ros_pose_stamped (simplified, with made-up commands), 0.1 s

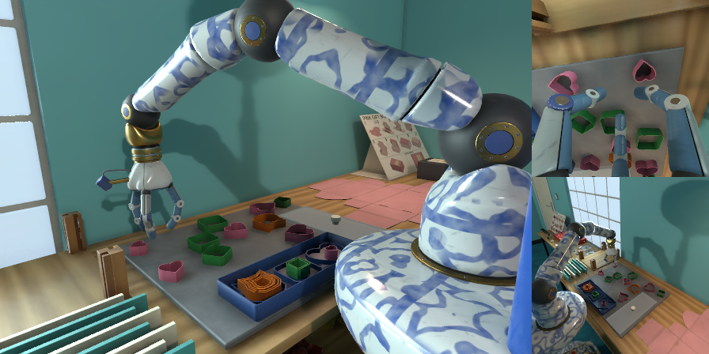R 592 266 81, -1 -1 -100, 83 -56 0, 47, tips 0 -31 146, 27 15 146, -27 16 146. Base. Camera -122 499 354, 78 -59 -23, -61 -79 -3
pose: {position: {x: 0.5923, y: 0.2662, z: 0.0814}, orientation: {x: 0.883, y: 0.470, z: -0.007, w: 0.004}}
gripper: {position: 0.0468}
thumb: {thumb_x: 0.0000, thumb_y: -0.0314, thumb_z: 0.1460}
index: {index_x: 0.0274, index_y: 0.0153, index_z: 0.1463}
middle: {middle_x: -0.0271, middle_y: 0.0158, middle_z: 0.1460}
base: {forward: 0.0000, left: 0.0000, turn_left: 0.000}

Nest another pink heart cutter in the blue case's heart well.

pose: {position: {x: 0.6282, y: 0.2908, z: 0.0750}, orientation: {x: 0.843, y: 0.537, z: 0.002, w: 0.001}}
gripper: {position: 0.0465}
thumb: {thumb_x: 0.0000, thumb_y: -0.0315, thumb_z: 0.1460}
index: {index_x: 0.0266, index_y: 0.0155, index_z: 0.1462}
middle: {middle_x: -0.0272, middle_y: 0.0158, middle_z: 0.1460}
